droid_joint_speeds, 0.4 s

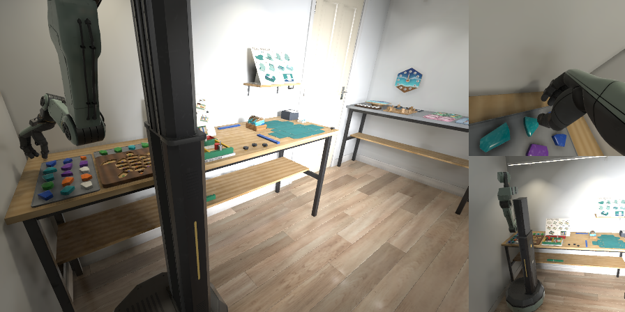R joints 77 17 86 23 -70 -35, 304 -554 93, 4 -1 -100, 73 -68 3, 31, tips 19 31 149, 31 81 150, 8 81 150, -14 49 79. Torso joints 795. Base. Camera 127 692 488, -54 -75 -39, -81 58 1

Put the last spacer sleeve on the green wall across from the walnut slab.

[-0.06, 0.41, -0.62, -0.46, 0.43, 0.73, 0.73, 0.000, 0.000, 0.000, 0.000, 0.000, 0.000, 0.000, 0.000, 0.000, 0.000, 0.000, 0.000, 0.000, 0.000, 0.000, 0.000]
